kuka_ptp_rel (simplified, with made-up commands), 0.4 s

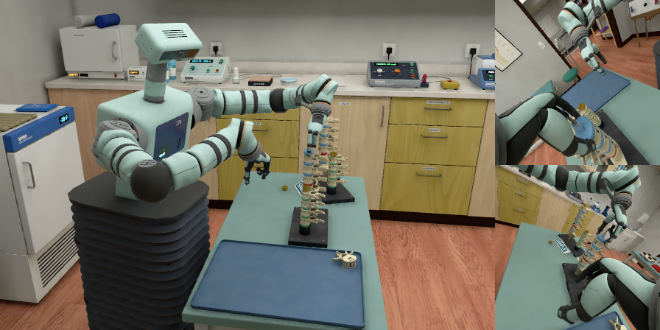R joints 84 60 -58 121 112 -67 42, 424 -32 205, -23 13 -96, 50 87 0, 31, tips 13 9 105, 12 69 105, 5 37 62. L joints 80 60 -43 91 139 -96 4, 531 147 247, -14 -4 -99, -25 97 0, 26, tips 12 -12 105, 13 -64 105, 6 -38 52. Torso joints 180. Base. Camera 890 -1167 724, -37 86 -36, 92 39 -1

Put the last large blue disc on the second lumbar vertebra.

R: PTP_REL {A1 -1.20, A2 -3.68, A3 -0.49, A4 -9.76, A5 -0.67, A6 -2.12, A7 -12.05}
R: GRIP(29.8)
R: SET_thumb({thumb_x -0.1, thumb_y 1.2, thumb_z 0.0})
R: SET_index({index_x 0.0, index_y -0.9, index_z 0.0})
L: PTP_REL {A1 0.34, A2 -0.10, A3 -0.25, A4 -0.79, A5 1.00, A6 -0.66, A7 0.13}
L: GRIP(26.9)
L: SET_thumb({thumb_x -1.0, thumb_y 13.0, thumb_z 1.2})
L: SET_index({index_x -1.1, index_y -11.9, index_z 1.9})
